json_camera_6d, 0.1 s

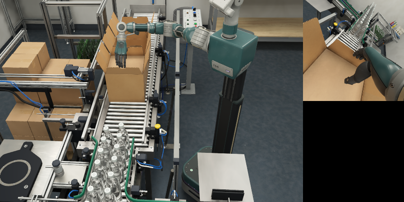R -180 -264 2037, 3 73 68, -6 69 -73, 85, tips 15 -3 124, 21 96 126, 4 96 125, -13 97 122, -28 97 106. Base. Camera 1436, -3 -76 -65
{"arm": {"position": [-0.180, -0.264, 2.037], "rotation": [0.998, 0.016, -0.062, -0.056, 0.685, -0.726], "gripper": 0.085, "thumb": [0.015, -0.003, 0.124], "index": [0.021, 0.096, 0.126], "middle": [0.004, 0.096, 0.125], "ring": [-0.013, 0.097, 0.122], "little": [-0.028, 0.097, 0.106]}, "base": [0.000, 0.000, 0.000]}

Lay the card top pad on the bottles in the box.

{"arm": {"position": [-0.174, -0.305, 2.002], "rotation": [0.998, 0.014, -0.063, -0.055, 0.685, -0.726], "gripper": 0.085, "thumb": [0.015, -0.003, 0.124], "index": [0.021, 0.096, 0.126], "middle": [0.004, 0.096, 0.125], "ring": [-0.012, 0.098, 0.122], "little": [-0.028, 0.098, 0.106]}, "base": [0.000, 0.000, 0.000]}
